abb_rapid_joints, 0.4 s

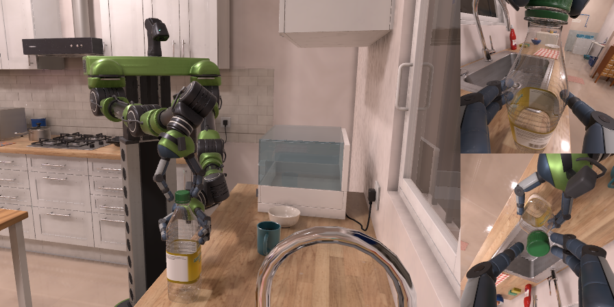R joints -5 78 32 -42 -98 -90, 845 -232 274, 24 0 -97, 2 100 0, 42, tips 0 -30 145, 12 29 147, -12 29 147. L joints -25 54 36 75 -48 20, 842 -230 162, 83 -49 -26, -51 -86 0, 73, tips 0 45 145, 12 -45 146, -12 -46 146. Torso joints 616. Camera 1657 -572 558, -84 49 -21, 51 86 0
T_ROB_R: MoveAbsJ [-5.0,78.3,32.3,-41.8,-98.4,-89.9], vmax, fine, tool0;
T_ROB_R: g_MoveTo 41.9;
T_ROB_R: Set_thumb [0.0,-30.1,145.3];
T_ROB_R: Set_index [11.5,28.9,146.6];
T_ROB_R: Set_middle [-11.5,28.9,146.6];
T_ROB_L: MoveAbsJ [-24.6,54.4,35.5,74.8,-48.1,20.1], vmax, fine, tool0;
T_ROB_L: g_MoveTo 73.2;
T_ROB_L: Set_thumb [0.0,45.0,144.9];
T_ROB_L: Set_index [11.5,-45.1,146.5];
T_ROB_L: Set_middle [-11.5,-45.7,146.5];
Set_torso [615.9];

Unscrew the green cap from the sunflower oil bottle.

T_ROB_R: MoveAbsJ [-5.0,78.3,32.2,-41.8,-98.5,-89.8], vmax, fine, tool0;
T_ROB_R: g_MoveTo 27.5;
T_ROB_R: Set_thumb [0.0,-23.6,145.3];
T_ROB_R: Set_index [11.5,20.9,146.5];
T_ROB_R: Set_middle [-11.5,20.9,146.5];
T_ROB_L: g_MoveTo 58.6;
T_ROB_L: Set_thumb [0.0,16.3,139.3];
T_ROB_L: Set_index [11.5,-20.2,143.5];
T_ROB_L: Set_middle [-11.5,-20.6,143.5];
